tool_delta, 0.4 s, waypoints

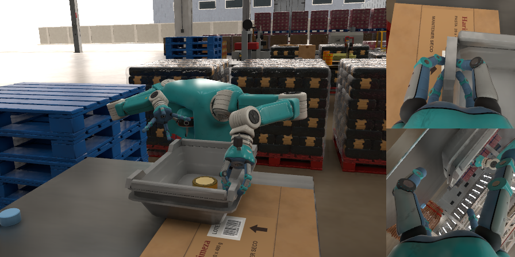R -115 361 1343, 21 33 -92, -11 -93 -36, 112, tips 0 -62 123, 95 0 110, 0 63 123, -91 0 113. L 98 402 823, -21 74 -64, -80 -51 -33, 10, tips 0 15 120, 19 0 122, 0 -8 121, -23 0 121. Camera 1446, -1 27 96, 100 2 0

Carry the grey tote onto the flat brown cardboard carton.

R500500501501501499501t500500500i501500500m500500500r497500497 L559473516503504501490t501492496i461498466m507529472r517496493
